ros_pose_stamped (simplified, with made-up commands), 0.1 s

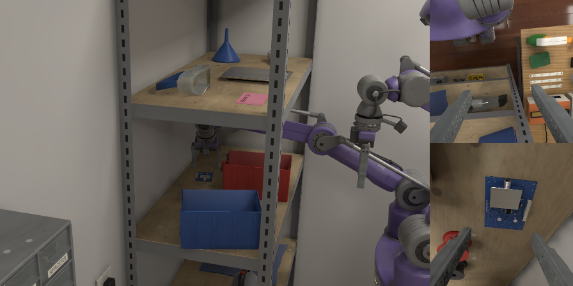R 713 -269 44, 9 -42 -90, 98 19 1, 80. L 151 199 259, 0 0 -100, 0 100 0, 80. Camera 205 1534 796, 24 -91 -33, -96 -26 2
right_pose: {position: {x: 0.7133, y: -0.2685, z: 0.0444}, orientation: {x: 0.621, y: 0.752, z: -0.135, w: 0.173}}
right_gripper: {position: 0.0800}
left_pose: {position: {x: 0.1514, y: 0.1992, z: 0.2593}, orientation: {x: 0.000, y: 1.000, z: 0.000, w: 0.000}}
left_gripper: {position: 0.0800}

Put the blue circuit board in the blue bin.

right_pose: {position: {x: 0.7122, y: -0.2678, z: 0.0400}, orientation: {x: 0.626, y: 0.749, z: -0.141, w: 0.167}}
left_pose: {position: {x: 0.1510, y: 0.1993, z: 0.2593}, orientation: {x: 0.000, y: 1.000, z: 0.000, w: 0.000}}
